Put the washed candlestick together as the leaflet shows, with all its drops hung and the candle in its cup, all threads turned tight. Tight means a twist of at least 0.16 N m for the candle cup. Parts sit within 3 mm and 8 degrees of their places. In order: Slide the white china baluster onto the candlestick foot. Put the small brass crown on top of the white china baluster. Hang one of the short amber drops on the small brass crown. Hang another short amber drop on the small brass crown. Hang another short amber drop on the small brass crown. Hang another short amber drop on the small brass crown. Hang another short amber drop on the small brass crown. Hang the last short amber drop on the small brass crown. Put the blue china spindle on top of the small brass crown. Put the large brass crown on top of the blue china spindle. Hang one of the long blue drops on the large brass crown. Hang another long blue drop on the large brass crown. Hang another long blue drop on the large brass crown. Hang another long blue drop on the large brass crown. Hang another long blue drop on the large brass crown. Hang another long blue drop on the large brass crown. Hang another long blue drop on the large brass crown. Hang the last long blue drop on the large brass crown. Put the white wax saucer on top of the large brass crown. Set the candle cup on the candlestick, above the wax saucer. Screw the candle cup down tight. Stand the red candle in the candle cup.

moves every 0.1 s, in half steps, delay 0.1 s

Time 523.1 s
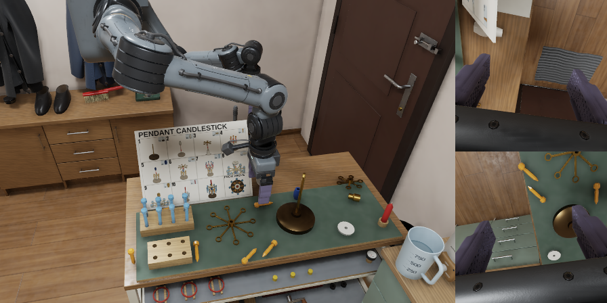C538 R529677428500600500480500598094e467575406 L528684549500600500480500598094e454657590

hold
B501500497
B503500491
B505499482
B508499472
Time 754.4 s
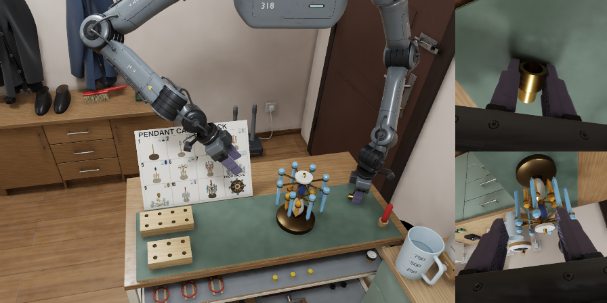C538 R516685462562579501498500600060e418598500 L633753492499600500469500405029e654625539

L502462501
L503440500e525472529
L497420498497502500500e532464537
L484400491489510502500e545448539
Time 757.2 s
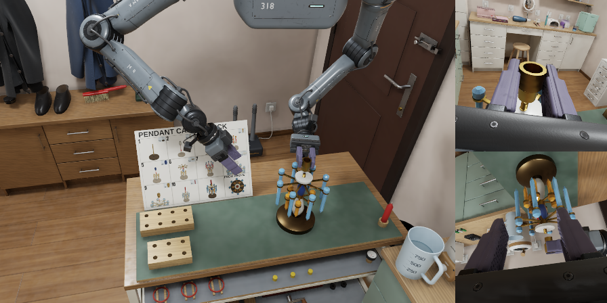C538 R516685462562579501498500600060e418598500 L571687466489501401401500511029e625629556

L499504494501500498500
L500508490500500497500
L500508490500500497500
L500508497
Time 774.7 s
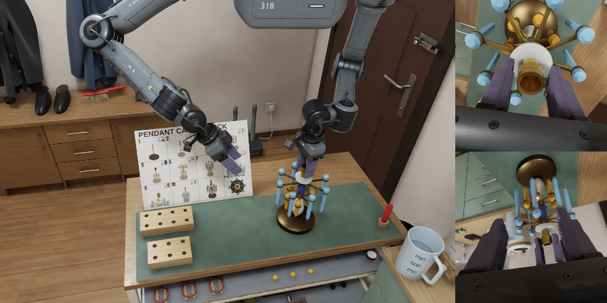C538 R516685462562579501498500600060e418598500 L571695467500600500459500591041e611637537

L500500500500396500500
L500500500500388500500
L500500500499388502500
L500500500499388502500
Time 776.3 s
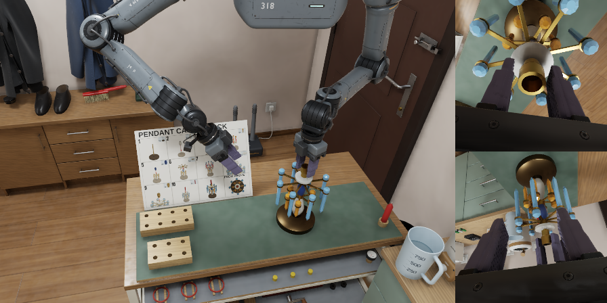C538 R516685462562579501498500600060e418598500 L571695467501600500564500423041e630635535

L499500502500388500500
L500500500500388500500
L500500500500388500500e502502474
L500500500500388500500
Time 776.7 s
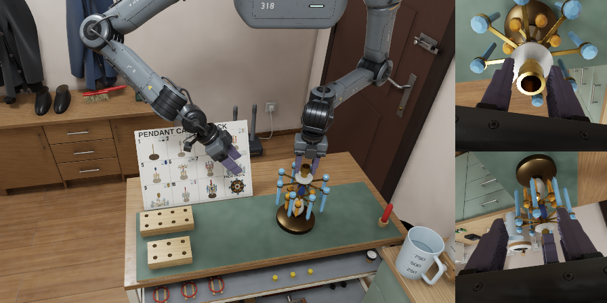C538 R516685462562579501498500600060e418598500 L571695467500600500600500498041e632636532

L500500500500386500500
L500500500500386500500
L500500500500388500500
L500500500500388500500
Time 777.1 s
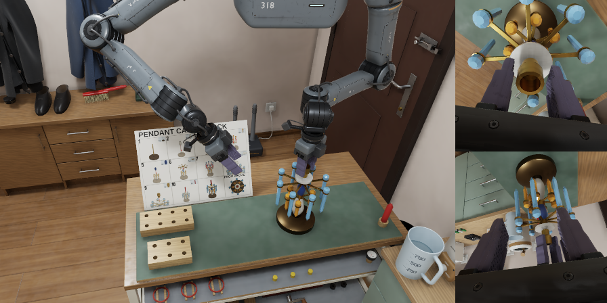C538 R516685462562579501498500600060e418598500 L571695467500600500566500575041e632636526

L500500500500388500500
L500500500500388500500e501502478
L498500499500386500500e501502488
L500500500500386500500e501500496
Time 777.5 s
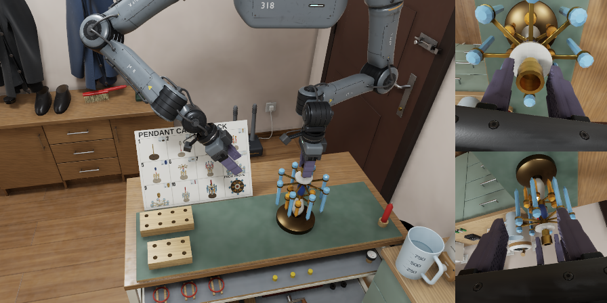C538 R516685462562579501498500600060e418598500 L571695467499600499485500599041e632637521

L500500500500388500500e501500498
L500500500500388500500e501500498
L500500500502390501500
L500500500500406500500e500502490
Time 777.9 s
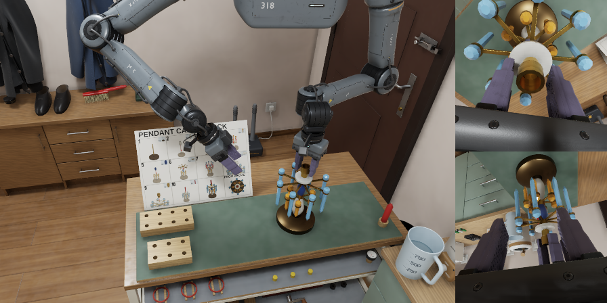C538 R516685462562579501498500600060e418598500 L571695467500600499415500553041e632637520

L500500500500428500487
L502500501500460500500
L498500499500486500500
hold
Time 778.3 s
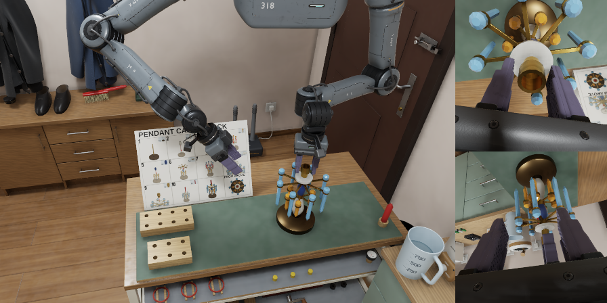C538 R516685462562579501498500600060e418598500 L571695467500600499401500511041e632637518

hold
hold
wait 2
L500500500500530500500
L498500499502564501500
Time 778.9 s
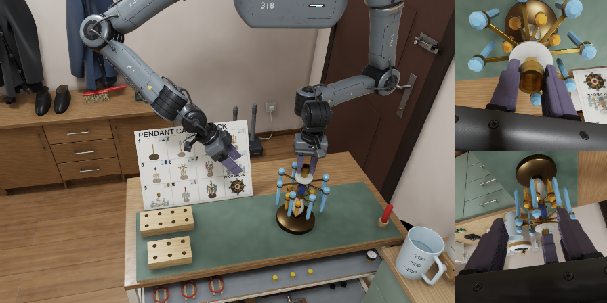C538 R516685462562579501498500600060e418598500 L571695467500600500401500511029e632637517

L498500499502588501500
L498500499500606500500
L498500499500612500500
L498500499500612500500
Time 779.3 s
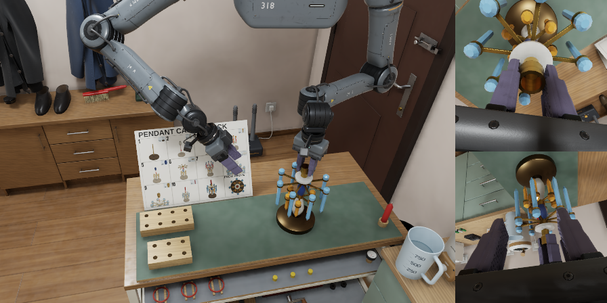C538 R516685462562579501498500600060e418598500 L571695467500600500426500568029e632637523

L498500499499612502500
L498500499499614502500
L497500500500614500500
L497500500500614500500
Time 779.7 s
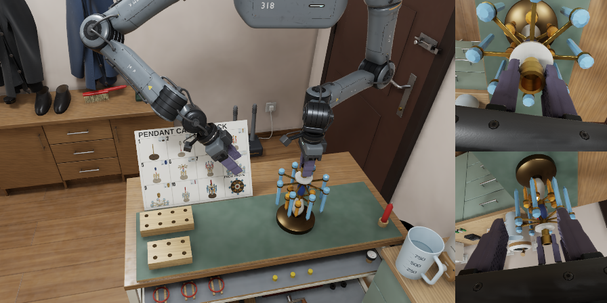C538 R516685462562579501498500600060e418598500 L571695467500600500504500600029e632636528

L497500500502612501500
L497500500502612501500
L499500502500612500500
L499500502499614502500
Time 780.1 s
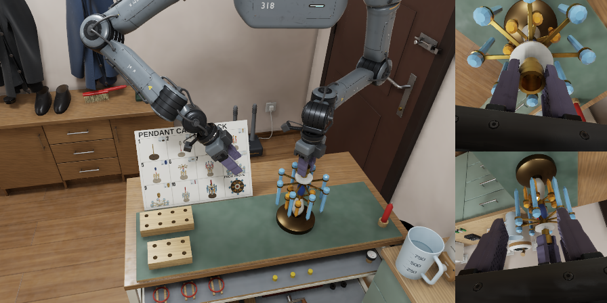C538 R516685462562579501498500600060e418598500 L571696467501600500579499562029e631635533

L499500502502614501500
L499500502502612501500
L499500502500612500500
L500500500500614500500
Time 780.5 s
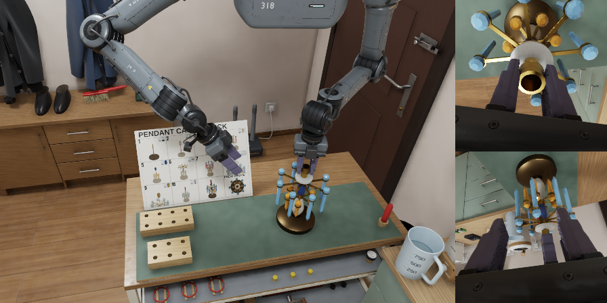C538 R516685462562579501498500600060e418598500 L571696467500600500598500480029e629635537

L500500500500614500500
L500500500500612500500
L500500500500614500500
L500500500500614500500
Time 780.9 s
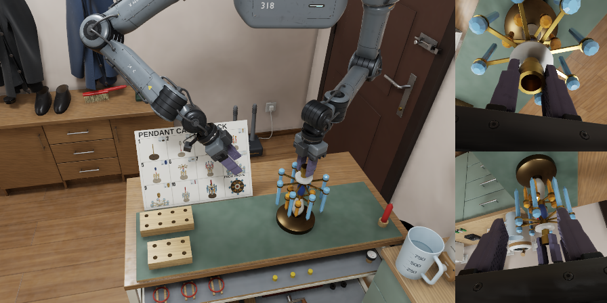C538 R516685462562579501498500600060e418598500 L571696467499600500548500412029e625635539

L500500500500612500500e468504496
L500500500500612500500
L500500500500614500500
L500500500498614499500
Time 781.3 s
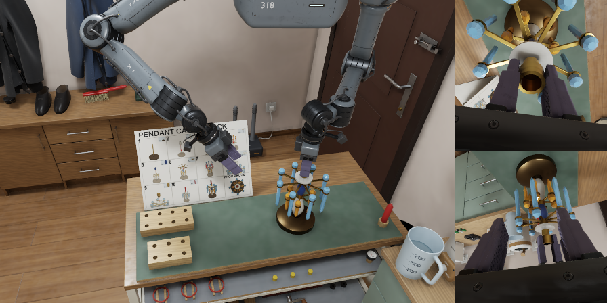C538 R516685462562579501498500600060e418598500 L571696467499600500464500407029e618636538

L500500500498612499500
L500500500500612500500
L500500500500612500500e478502499
L500500500500614500500e492502501
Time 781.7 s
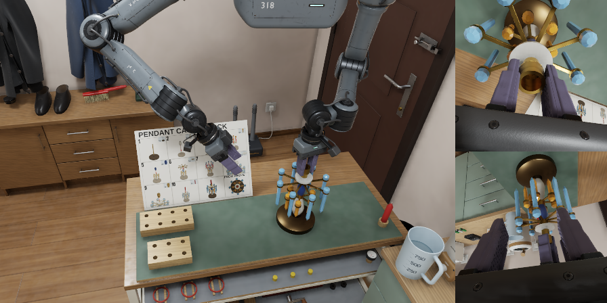C538 R516685462562579501498500600060e418598500 L571696467500600500406500467029e612637537

L500500500500614500500e497500500
L498500499500614500500e500500500
L498500499500614500500e500500500
L498500499500610500500e492500497
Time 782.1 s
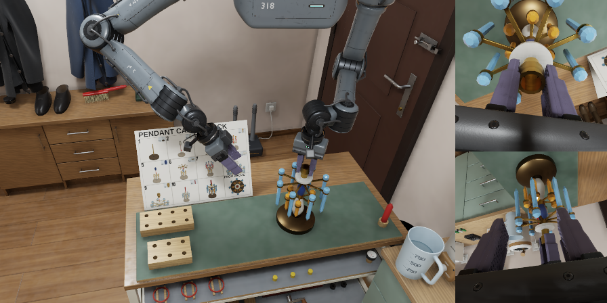C538 R516685462562579501498500600060e418598500 L571696467500600500414500551029e611637537

L498500499500594500500e492500497
L498500499500572500512
L498500499500540500500
hold
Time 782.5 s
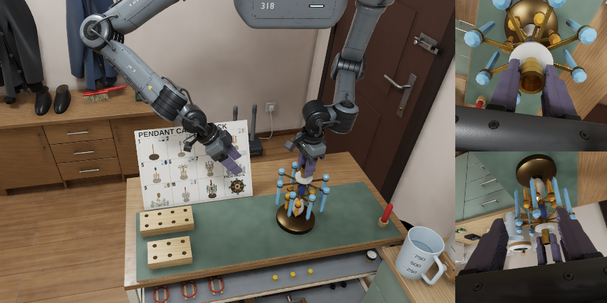C538 R516685462562579501498500600060e418598500 L571696467501600500472500596029e609637536

hold
hold
hold
L502500501500500500500
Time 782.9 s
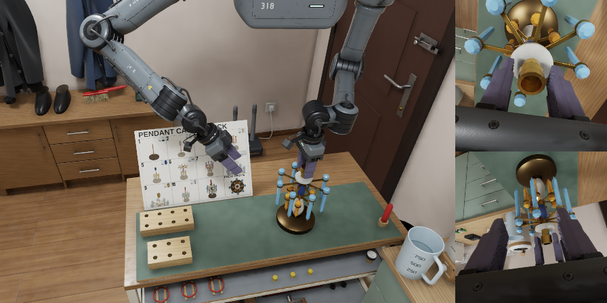C538 R516685462562579501498500600060e418598500 L571696467501600500474500596041e609637536

Le508498503
hold
hold
hold
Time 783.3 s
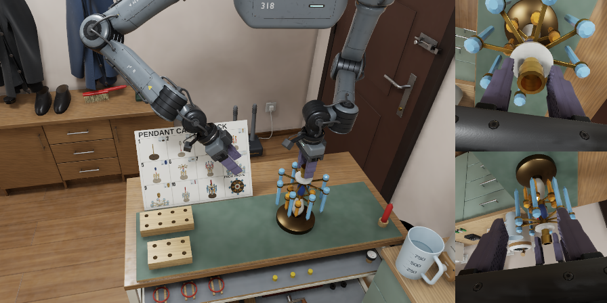C538 R516685462562579501498500600060e418598500 L571696467501600500474500597041e610637536

L497500500499470502500
L497500500499438502500
L500500500499412502500
L500500500500396500500
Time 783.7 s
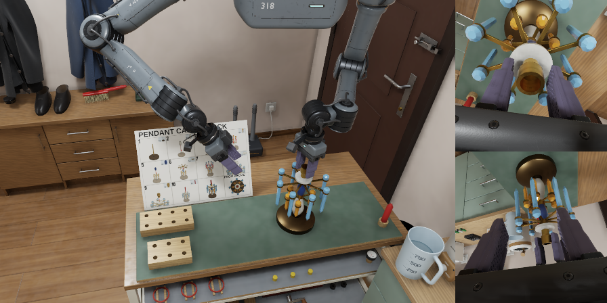C538 R516685462562579501498500600060e418598500 L570696467500600500445500583041e612637536

L502500501500390500500
L500500500499388502500
L500500500499386502500
L500500500500386500500
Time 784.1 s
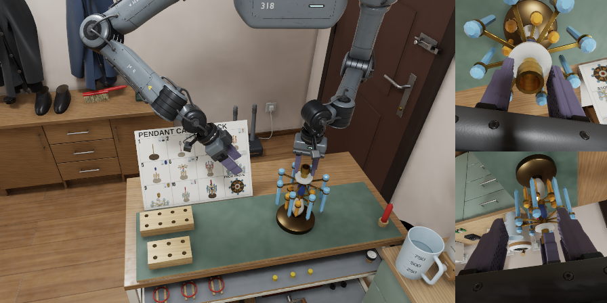C538 R516685462562579501498500600060e418598500 L571696467500600500401500514041e619636538

L500498500500388500500
L501500498500388500500
L500500500500388500500
L500500500500388500500
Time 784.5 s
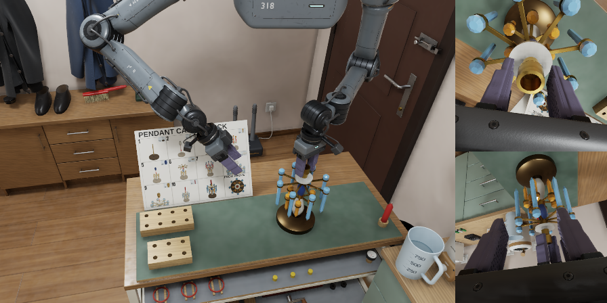C538 R516685462562579501498500600060e418598500 L571696467500600500426500433041e624636538

L500500500500388500500
L500500500498386499500
L500500500500386500500
L500500500500388500500
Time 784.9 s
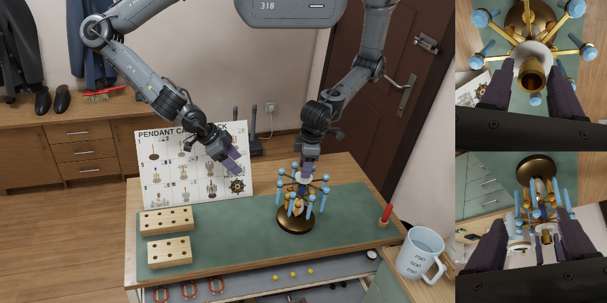C538 R516685462562579501498500600060e418598500 L571696467501600500503500400041e628635537

L499500502500388500500
L501500498500388500500
L500500500500388500500
L500500500500386500500
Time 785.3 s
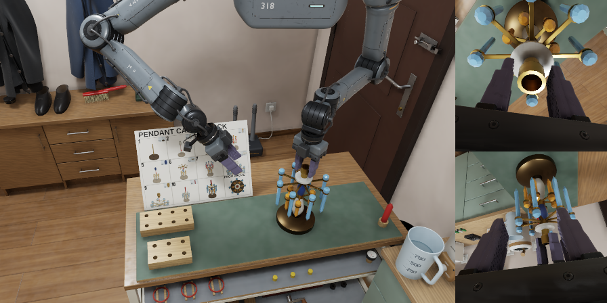C538 R516685462562579501498500600060e418598500 L571696467500600500578500438041e630635535

L500500500500386500500
L500500500500388500500
L500500500500388500500e502504471
L500500500502388501500
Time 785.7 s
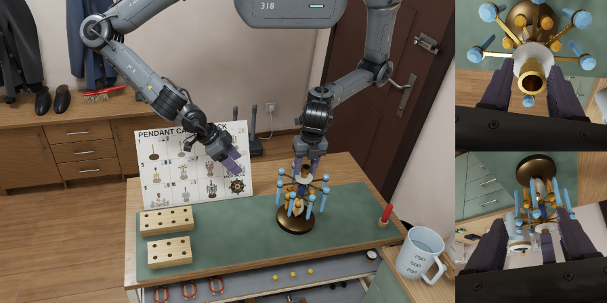C538 R516685462562579501498500600060e418598500 L571696467500600500598500520041e631636531

L500500500500388500500
L499500502501388498500
L501500498501388498500
L498500499500386500500
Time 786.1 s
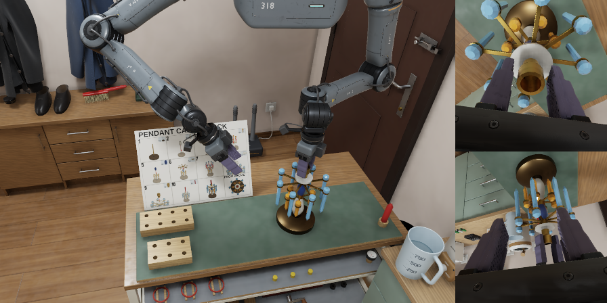C538 R516685462562579501498500600060e418598500 L571696467500600500548500588041e631637524

L500500500500388500500e497502488
L502500501500388500500e500500497
L500500500500388500500e501500498
L500500500500388500500e501500498
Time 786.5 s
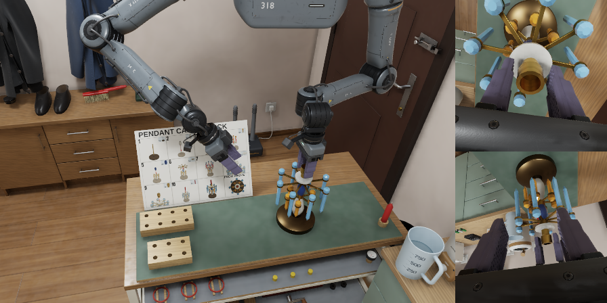C538 R516685462562579501498500600060e418598500 L571696467499600500465500593041e631637521

L500500500500386500500e502500497
L500500500500390500500e502500491
L500500500500406500500e501500488
L500500500500428500487e502500491
